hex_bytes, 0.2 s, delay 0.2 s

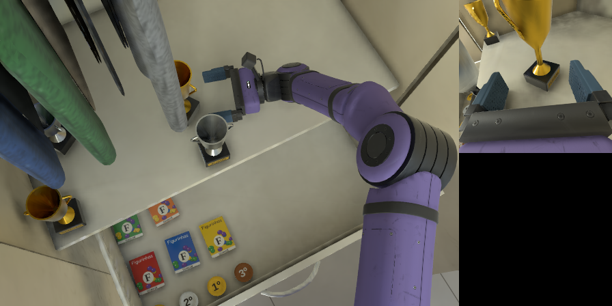R -39 910 453, -98 9 -15, -15 0 99, 94. Camera 1791, 0 94 33, 100 0 0

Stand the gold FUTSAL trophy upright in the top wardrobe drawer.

7FC80E8B0800800800000
